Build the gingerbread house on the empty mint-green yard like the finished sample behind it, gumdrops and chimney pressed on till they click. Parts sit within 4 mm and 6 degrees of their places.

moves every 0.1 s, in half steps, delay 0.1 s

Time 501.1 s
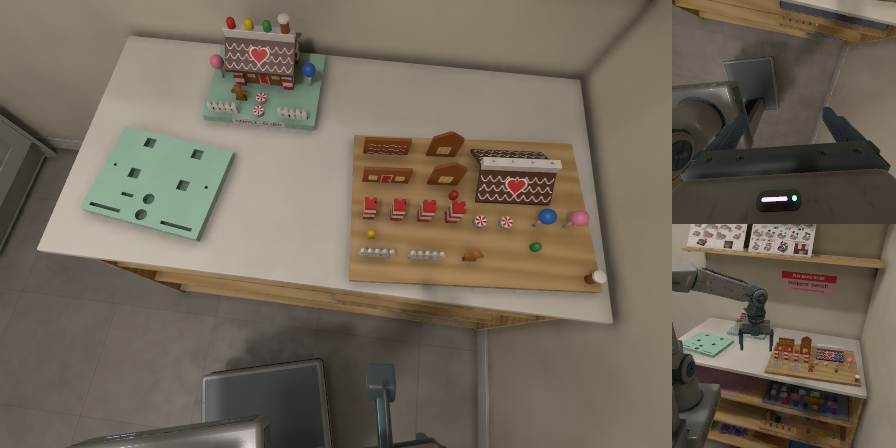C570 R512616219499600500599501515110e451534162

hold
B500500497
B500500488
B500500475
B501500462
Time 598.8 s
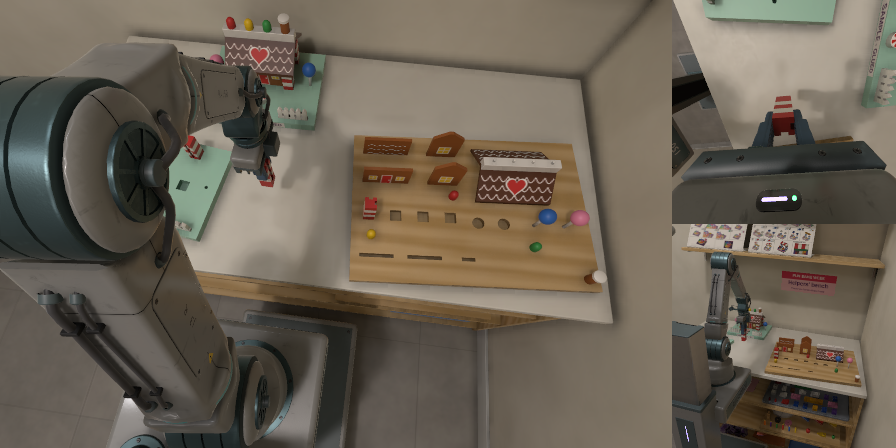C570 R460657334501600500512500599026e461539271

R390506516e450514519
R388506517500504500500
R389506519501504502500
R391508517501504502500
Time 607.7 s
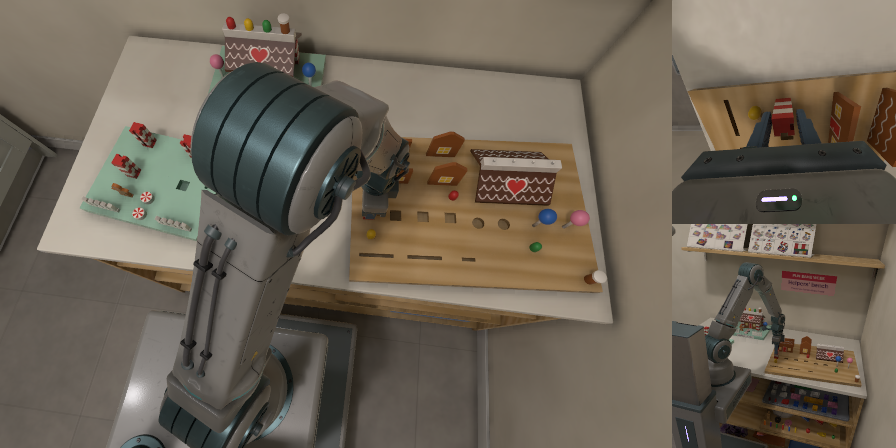C570 R519679323500600499503501600025e491550281

hold
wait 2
R500492500
R500482500
R499470498
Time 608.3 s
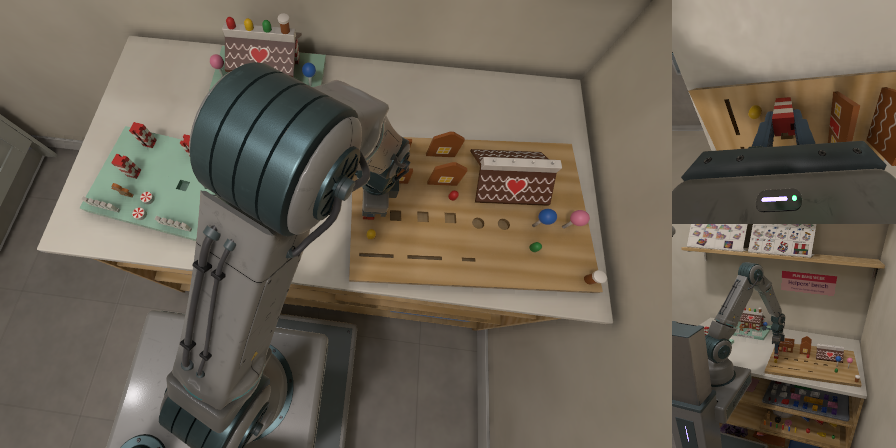C570 R519678323500600499503501600026e491550280

R496462501500498500500
R474458504500490500500
R446460507500482500500
R417472511500472500500e454478484
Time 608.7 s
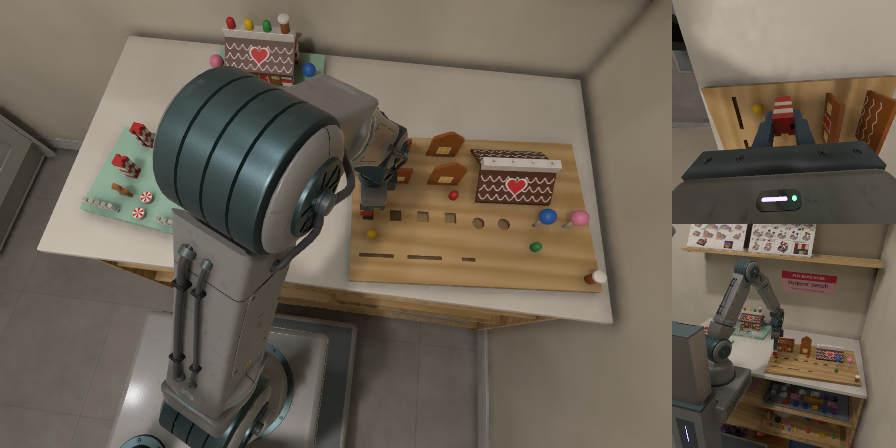C570 R516670324500600500498500600026e488546276

R401484514500466500500e452484491
R395492516500464500500
R394498515500464500500
R392500516500464500500
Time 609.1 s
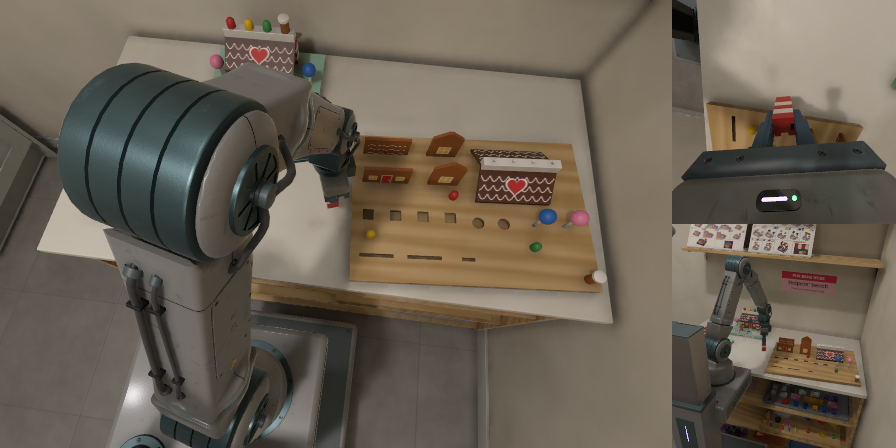C570 R495667327501600500474500596026e478542273

R392502516500464503500
R394502515500464503500
R395502514500464500500
R394502515500462500500
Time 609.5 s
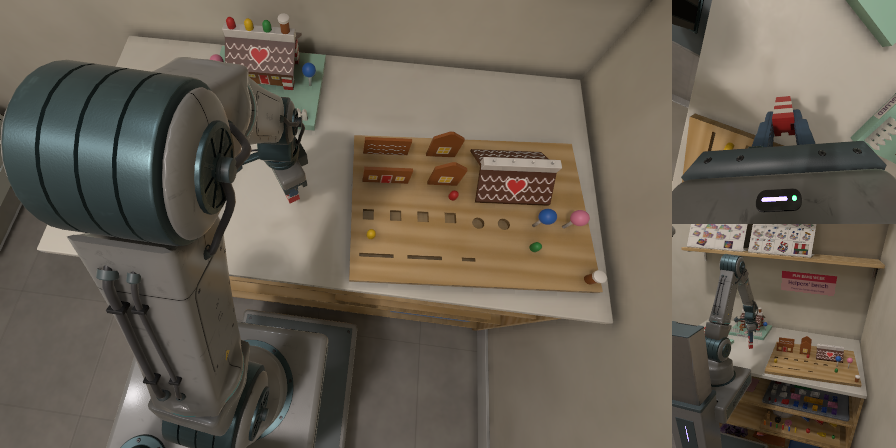C570 R472667330500600500449500586026e471541274

R392502516500462500500
R395502516500464500500
R394502515501464502500
R394504515500464503500e460512521
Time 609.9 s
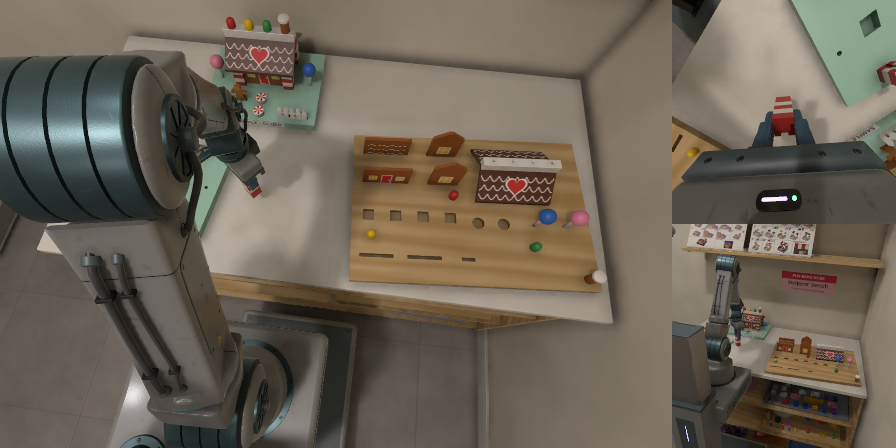C570 R450668333501600500427501569026e464543278

R394504515498464501500e457516524
R392502516500464500500
R395504516501464502500
R401504514501466502500
